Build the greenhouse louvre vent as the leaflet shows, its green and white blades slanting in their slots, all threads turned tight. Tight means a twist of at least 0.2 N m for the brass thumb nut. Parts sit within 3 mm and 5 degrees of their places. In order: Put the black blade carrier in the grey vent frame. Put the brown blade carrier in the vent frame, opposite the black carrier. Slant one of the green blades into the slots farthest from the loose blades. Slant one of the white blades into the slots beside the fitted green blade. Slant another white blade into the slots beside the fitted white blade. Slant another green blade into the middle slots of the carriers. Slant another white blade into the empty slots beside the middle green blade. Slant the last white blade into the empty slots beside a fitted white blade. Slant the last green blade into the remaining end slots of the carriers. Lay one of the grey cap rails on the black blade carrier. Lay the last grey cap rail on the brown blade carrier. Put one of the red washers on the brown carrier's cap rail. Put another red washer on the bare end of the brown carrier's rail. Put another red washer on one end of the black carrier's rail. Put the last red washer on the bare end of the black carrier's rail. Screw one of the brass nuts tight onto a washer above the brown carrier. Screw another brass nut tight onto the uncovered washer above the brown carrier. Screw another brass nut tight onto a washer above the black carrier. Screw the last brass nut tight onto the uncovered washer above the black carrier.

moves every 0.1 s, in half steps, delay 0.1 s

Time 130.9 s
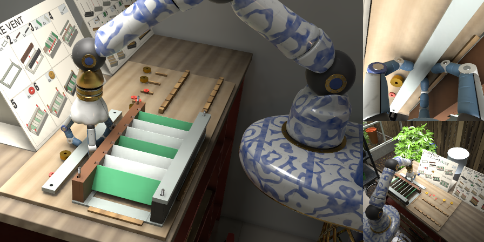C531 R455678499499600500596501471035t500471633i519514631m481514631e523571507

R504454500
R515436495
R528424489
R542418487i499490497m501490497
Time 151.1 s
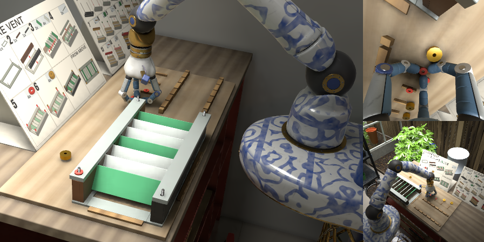C531 R480678564499600500404499528019t500483632i516509633m485509632e528566519

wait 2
Rt500504501i496497500m504498501
Rt500504500m504498500
Rt500504500i495497500m504498500
Rt500504500i495497500m505497500
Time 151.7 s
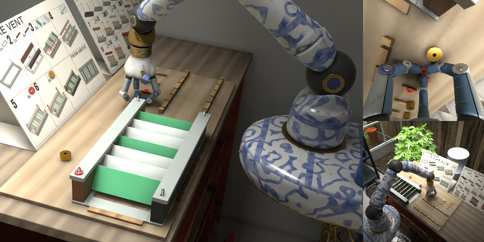C531 R480678564499600500404499528013t500486633i513507633m487507633e528566519

Rt500501499i497499498m503498498
Rt500502498i495497496m505497496
hold
Ri495498496
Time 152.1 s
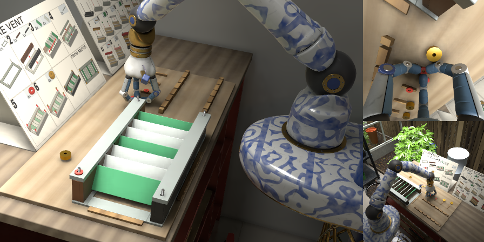C531 R479678564499600500404499528012t500486632i512506633m488507633e528566519

hold
hold
R500498500
R500494500
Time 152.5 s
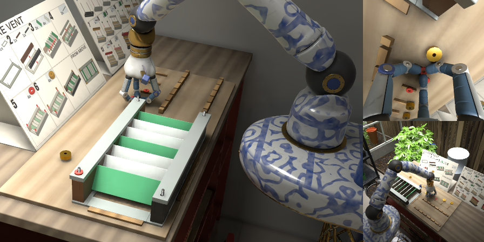C531 R480678564499600500404499528012t500486632i512506633m488507633e528566519

R500490500
R500486500
R500484500
R500480500t500503498i496499499
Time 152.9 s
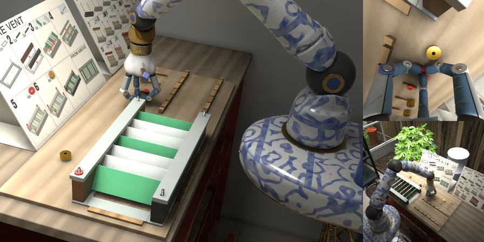C531 R480675564499600500404499528011t500486632i512506632m488507633e529565519

R500468496
R502454486496498500500
R504440465490498502500
R504428443484500503500
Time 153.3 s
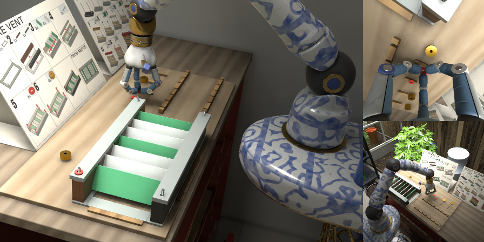C531 R480668562499600498404499528011t500486632i512506632m488507633e532562518

R505424425478500506500
R505428416477500507500
R506444422478500506500
R506462431480500505500
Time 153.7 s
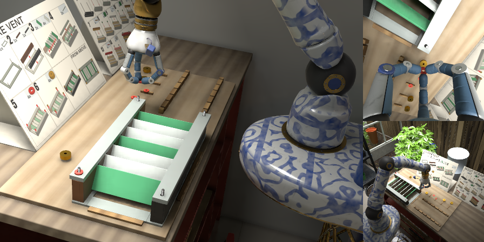C531 R481653546494599485404498528011t500486632i512506632m488507633e542552515

R502490453486500502500
R502512471489500501500
R500522487
R500520496
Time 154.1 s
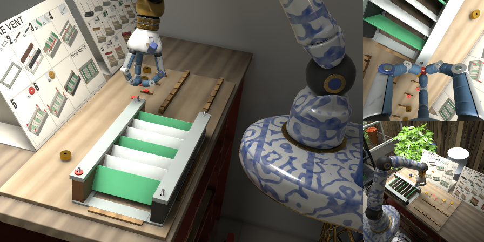C531 R481652537492597476404499528011t500486632i512506632m488507633e546549514

R501514502
R501512502
R500508500
R500504500
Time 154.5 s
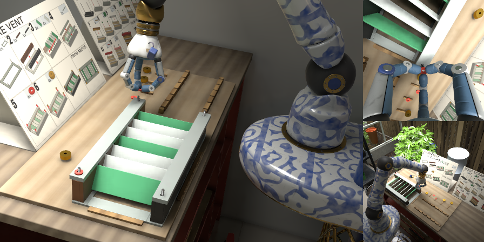C531 R481655537492597476404500528011t500486632i512506632m488507633e544550515

hold
R500500500
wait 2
R500502500
R502506499
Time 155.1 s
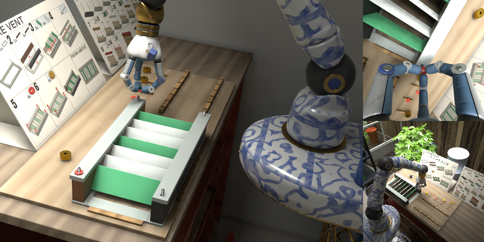C531 R481655537492597476404499528011t500486632i512506632m488507633e544550515

R502510499
R500512500
R500512500
R500510500
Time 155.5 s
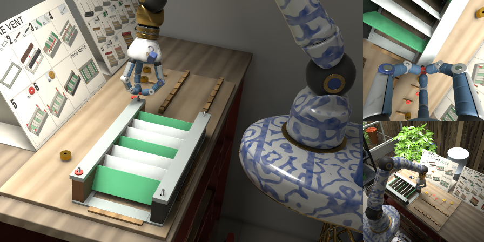C531 R481657537492597476404499528011t500486632i512506632m488507633e543551515

R502508499
Ri497499498m504496496
R499502498
R498504496
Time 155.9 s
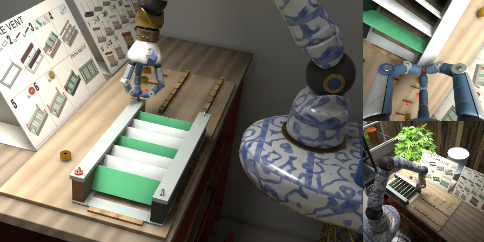C531 R481659537492597475404499528011t500486632i512506632m488507633e542552515

R500504496504500500500
R500506496518500496500e496500467
R500508496529500491500
R500512496533500489500
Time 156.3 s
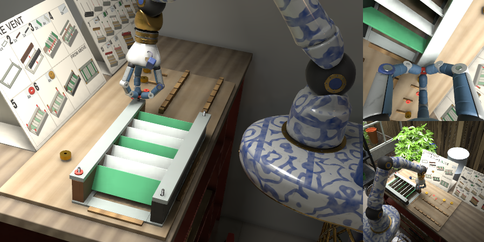C531 R481660536494598483404499528012t500486632i512506632m487506632e542551513

R501512497529500491500
R502506499520500495500i497500500
R500502500510500498500
hold
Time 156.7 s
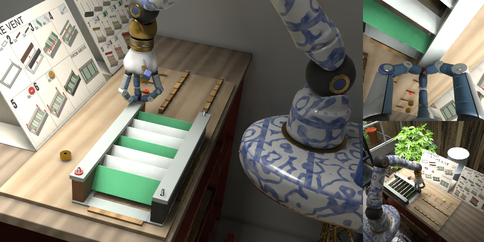C531 R481661536499600500404499528012t500487632i512507633m487506632e541552504

R500500500m505497497
Rt500501499i498499499m505498498
R500500500i499500500m502499499
R500502500t500499500i501500500m499500500
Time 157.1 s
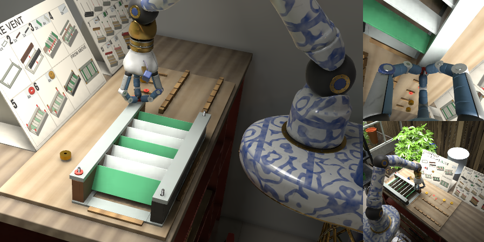C531 R481662536499600501404499528012t500487632i512507633m487506633e541553503

Ri501501500m499501500
Rt500498500i502501500m498501500
R500496500t500497500i503502500m497502500
R500494500
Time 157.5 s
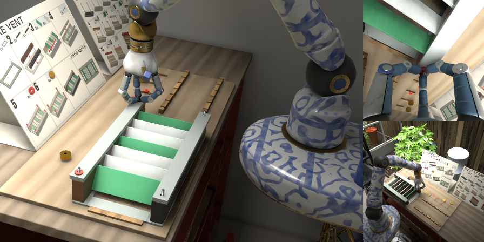C531 R481662536499600501404499528015t500485632i514507633m486507633e540553503

R500490500
R501486502t500499501m500501500
R500476504t500499501
R499468507
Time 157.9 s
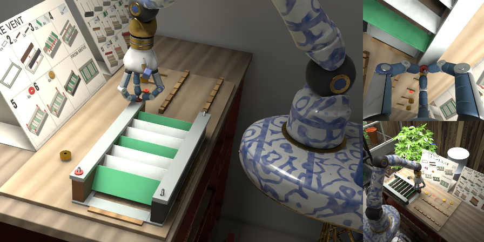C531 R481659536499600501404499528019t500483632i516509633m484508632e541552503

R496474529
R493490556
R487512586
R483532605
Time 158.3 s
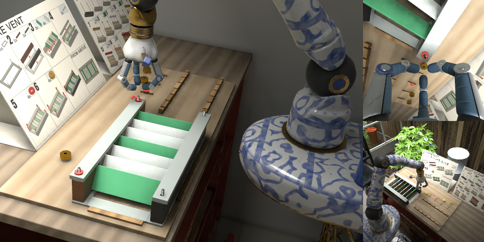C531 R480656545499600501404499528020t500482633i516509633m485509632e542552506

R483548611
R485558611
R488560587
R492560554
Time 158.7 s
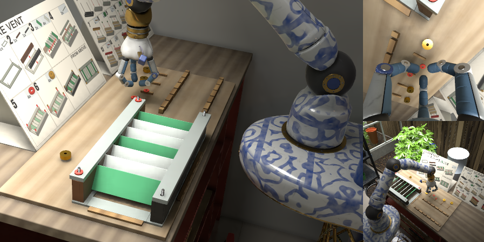C531 R477666567500600500404500528020t500482633i516509633m485509632e532562519

R496550524
R500534509e486520504
R500522500
R499514498
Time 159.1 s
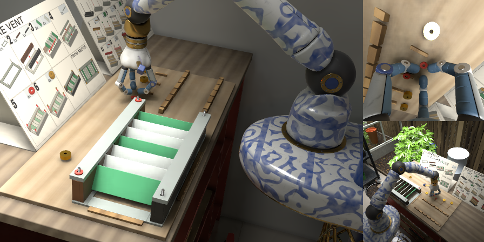C531 R476675572500600501404500528020t500482633i516509633m485509632e527569524

R500508500
hold
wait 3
R500502500
R500506500
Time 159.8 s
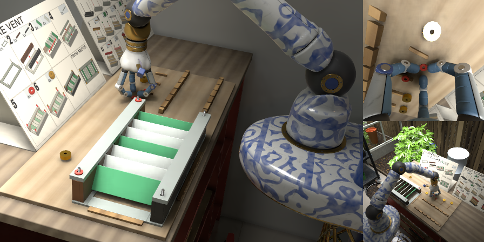C531 R476677572499600501404499528020t500482633i516509633m485509632e526570524

R500508500
R500508500
R500508500
R500510500
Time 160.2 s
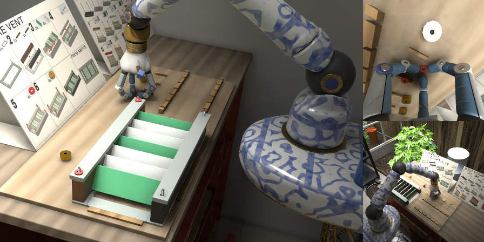C531 R476678572499600501404499528020t500482633i516509633m485509632e526571524

R499510498
R499508498
R500498500
hold
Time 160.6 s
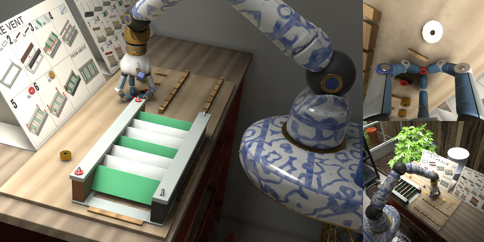C531 R476680572499600501404499528019t500483632i515508632m485509632e525572525

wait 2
R500500500
hold
Rt500505500i496498500m504498500
Ri495498500
Rt500505500i495498500m504498500
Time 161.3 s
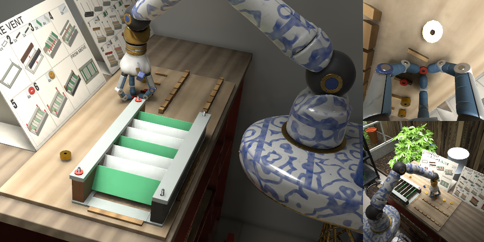C531 R476680572499600501404499528018t500483633i515508633m485508632e525572525

Rt500504500i495497500m504498500
Rt500501499i498498498m502499499
R500502500t500503497i495497495m505497496
Ri495497495
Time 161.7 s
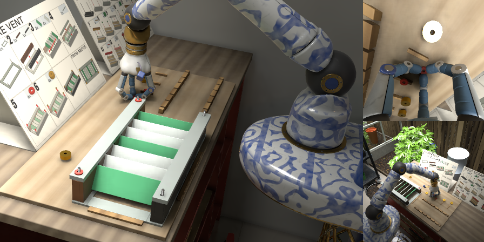C531 R476679572499600501404499528012t500487634i512507634m488507633e525571525

Rm504498497
Rt500503498
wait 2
R500498500
R500496500
R500490500
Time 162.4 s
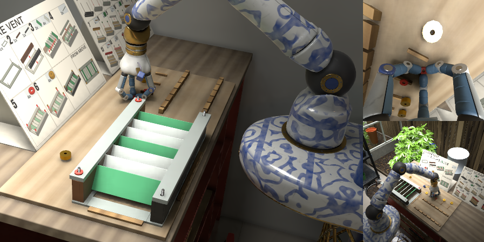C531 R476679572499600501404499528012t500486633i512507633m488507632e525571525

R500486500
R500484500
R502480499
R507468492498500501500
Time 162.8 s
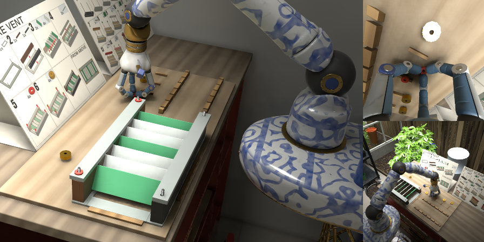C531 R476677572499600501404499528012t500486633i512507633m488507632e526570524

R520454482496500502500
R544446457494500501500
R565444437490500502500
R582446420487500501500
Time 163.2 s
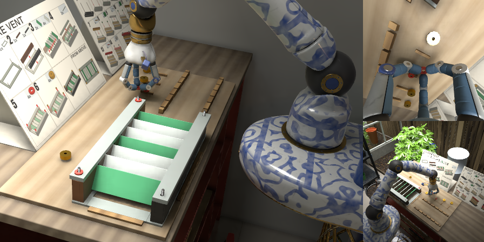C531 R480668568498600499404499528012t500486633i512507633m488507632e532562522

R588450415486500502500
R591454411486500502500
R593454410486500502500
R593456410485500500500
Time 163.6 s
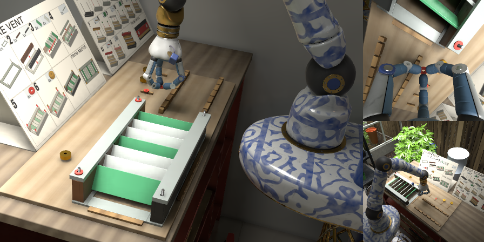C531 R498658550495599490404498528012t500486633i512507633m488507632e551546515

R593458410483500501500
R586468416485500500500
R575482425487500500500
R554504446491500500500i496497497m504497497
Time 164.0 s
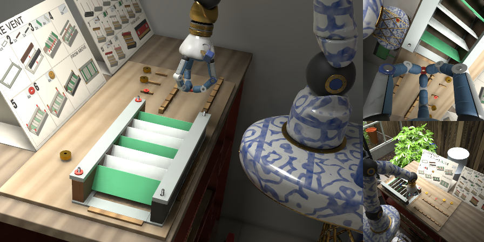C531 R517650532492598481404498528012t500486633i512507633m488507632e575536512

R534520469493500499500
R514524487
R505520496
R502514499
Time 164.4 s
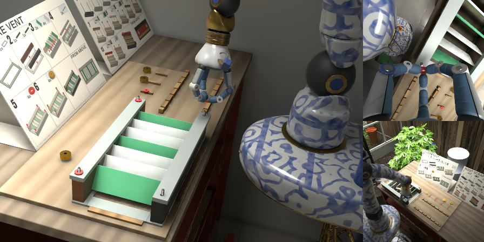C531 R525652524492597476404499529012t500486633i512507632m488507632e582535511

R500512500
R500508500
R500504500
R500502500
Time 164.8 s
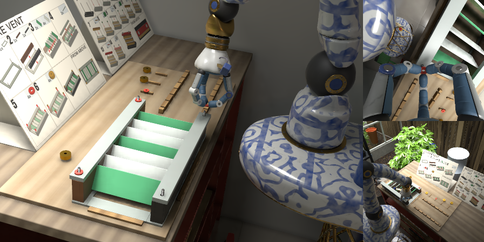C531 R525655524492597476404499529012t500486633i512507632m488507632e579536511

hold
hold
hold
R500502500
R500506500
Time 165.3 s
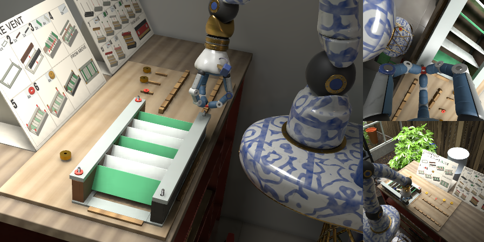C531 R525655524492597476404499529012t500486633i512507632m488507632e579536511

R501510502
R501512502501498502500
R500512500
R500510500
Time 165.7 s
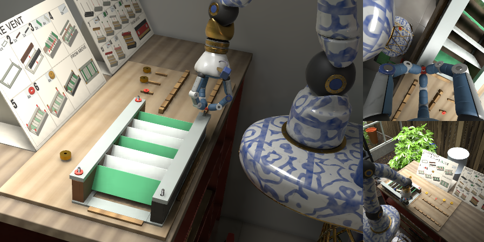C531 R525658524492597476404499528012t500486633i512507632m488507632e577536511

R498506501
R499504498
hold
R500502496
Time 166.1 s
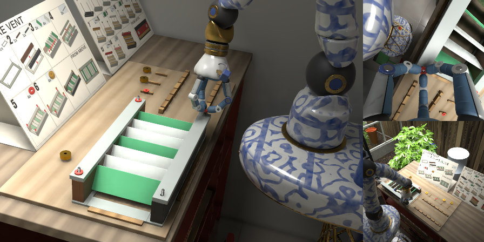C531 R525659524492597476404499528012t500486633i512507632m487507632e575536512

R500504496505500497500
R500506496519500493500i497497498m505498497
R500508496529500491500
R501510497531500490500
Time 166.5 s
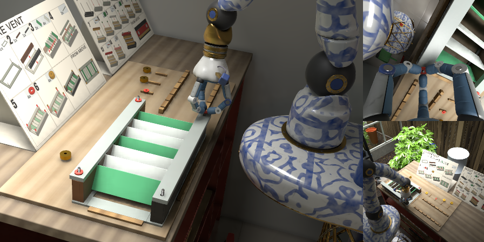C531 R525660524494599484404499528012t500487632i512507632m487506632e576536511

R501512497529500491500
R499508498518500496500
hold
R500498500502500499500
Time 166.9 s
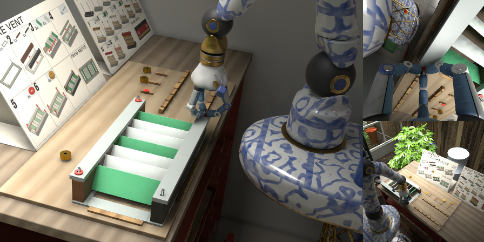C531 R524662523499600500404499528012t500487632i512507633m487507632e575536508

hold
R500500500
Rt500502498i497498498m504498497
Rt500501499i499499499m501499499
